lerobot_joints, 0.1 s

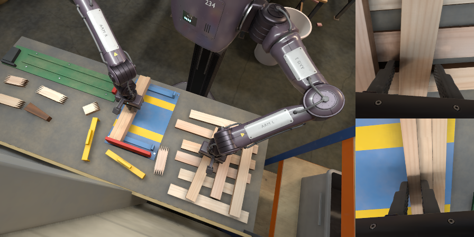R joints 100 21 -125 97 -57 5 -32, 464 -96 77, 0 0 -100, 27 -96 0, 18. L joints 90 59 -121 99 -60 -5 -42, 437 322 34, 0 0 -100, 16 -99 0, 59. Torso joints 793. Base. Camera 699 261 933, -35 -17 -92, -57 82 6
{"right_j1.pos": 99.8, "right_j2.pos": 21.4, "right_j3.pos": -125.1, "right_j4.pos": 96.8, "right_j5.pos": -57.4, "right_j6.pos": 5.3, "right_j7.pos": -31.8, "right_grip.pos": 17, "left_j1.pos": 90.0, "left_j2.pos": 59.0, "left_j3.pos": -120.5, "left_j4.pos": 99.2, "left_j5.pos": -59.7, "left_j6.pos": -5.1, "left_j7.pos": -41.9, "left_grip.pos": 54, "t1.pos": 793.5, "forward.pos": 0.0, "left.pos": 0.0, "turn_left.pos": 0.0}

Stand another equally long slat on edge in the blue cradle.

{"right_j1.pos": 99.7, "right_j2.pos": 21.3, "right_j3.pos": -125.1, "right_j4.pos": 96.6, "right_j5.pos": -57.5, "right_j6.pos": 5.4, "right_j7.pos": -31.9, "right_grip.pos": 30, "left_j1.pos": 90.0, "left_j2.pos": 58.9, "left_j3.pos": -120.5, "left_j4.pos": 99.1, "left_j5.pos": -59.7, "left_j6.pos": -4.9, "left_j7.pos": -41.9, "left_grip.pos": 18, "t1.pos": 793.4, "forward.pos": -0.1, "left.pos": 0.0, "turn_left.pos": 0.0}
